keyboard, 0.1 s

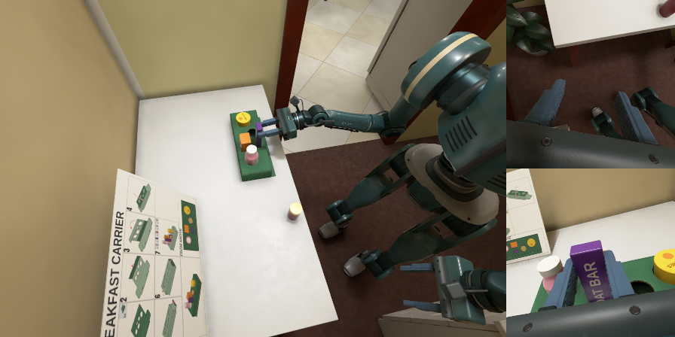R 33 655 541, -97 18 -18, -18 1 98, 33. L 364 593 38, -40 91 10, 21 -1 98, 62. Base. Camera 791, 1 86 50, 100 -1 0

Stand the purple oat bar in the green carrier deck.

R> f9 x9
